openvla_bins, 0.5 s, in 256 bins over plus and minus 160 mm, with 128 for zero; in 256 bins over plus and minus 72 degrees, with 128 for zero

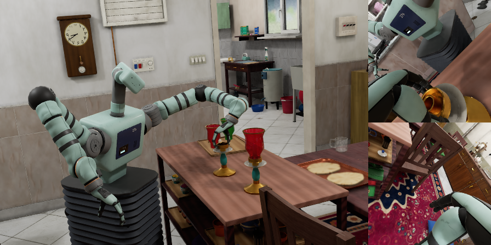R -253 332 1320, 1 96 28, 89 12 -45, 81, tips 13 -10 103, 18 89 104, 3 90 105. L 182 106 1837, 9 97 22, 93 -16 33, 52, tips 13 -6 105, 18 -70 106, 3 -70 106. Base. Camera 683, -9 -97 -23

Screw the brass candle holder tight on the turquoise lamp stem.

128 128 128 128 128 128 255 128 128 128 128 128 128 128 128 128 130 130 129 136 213 148 103 131 95 116 127 151 123 128 139 125 128 128 128
